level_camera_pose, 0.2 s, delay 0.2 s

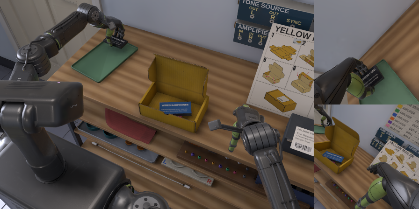R 187 779 549, -13 97 22, 27 -18 95, 96, tips 15 -12 123, 21 106 124, 4 106 125, -13 107 122, -28 103 103. L -228 869 1115, -4 100 4, -61 1 -79, 44, tips 16 -16 124, 20 -75 125, 4 -75 126, -13 -74 121, -28 -70 109. Base. Camera 1704, -4 76 65, 100 6 0
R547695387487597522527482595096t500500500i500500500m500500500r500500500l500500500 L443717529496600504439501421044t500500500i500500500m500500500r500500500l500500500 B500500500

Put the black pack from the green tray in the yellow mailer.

Rl500502499 L447703514496600503444501417029t500471493i500516497m501510497r500503500
